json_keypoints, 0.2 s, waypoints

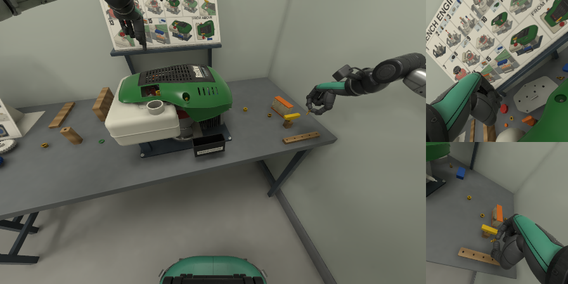R 614 -356 132, 1 12 -99, 100 8 2, 0, tips 17 36 106, 19 54 108, 7 43 70, -10 40 62, -21 40 56. L 779 250 292, 18 12 -98, -96 -22 -20, 0, tips 21 -44 80, 17 -48 125, 6 -43 74, -10 -40 66, -22 -39 60. Base. Head 0 35. Camera 183 0 447, 66 0 -75, 0 -100 0
{"right": {"points": [612.8, -370.2, 251.3, 604.1, -357.1, 132.0, 624.1, -355.5, 132.4], "thumb": [17.4, 35.6, 106.2], "index": [18.8, 54.1, 107.7], "middle": [6.7, 43.2, 70.1], "ring": [-9.9, 40.5, 62.4], "little": [-21.2, 40.0, 56.4]}, "left": {"points": [757.4, 236.1, 408.9, 769.3, 248.1, 289.7, 788.4, 252.5, 293.7], "thumb": [21.3, -44.3, 80.4], "index": [17.2, -47.8, 124.5], "middle": [6.0, -43.4, 74.2], "ring": [-10.2, -40.2, 66.4], "little": [-22.1, -38.6, 59.8]}, "base": [0.0, 0.0, 0.000], "head": [0.001, 0.620]}

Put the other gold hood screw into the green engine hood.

{"right": {"points": [617.9, -347.1, 275.8, 604.9, -335.8, 156.6, 624.7, -330.9, 156.7], "thumb": [17.4, 37.4, 105.3], "index": [18.7, 52.7, 106.9], "middle": [6.6, 43.2, 70.8], "ring": [-9.9, 40.4, 62.3], "little": [-20.9, 40.2, 56.4]}, "left": {"points": [757.7, 236.4, 408.7, 769.5, 248.3, 289.5, 788.6, 252.7, 293.5], "thumb": [21.2, -43.6, 80.3], "index": [17.0, -47.7, 124.7], "middle": [6.0, -42.9, 74.8], "ring": [-10.4, -40.2, 66.0], "little": [-22.3, -38.3, 59.4]}, "base": [-0.1, 0.1, 0.000], "head": [0.002, 0.619]}
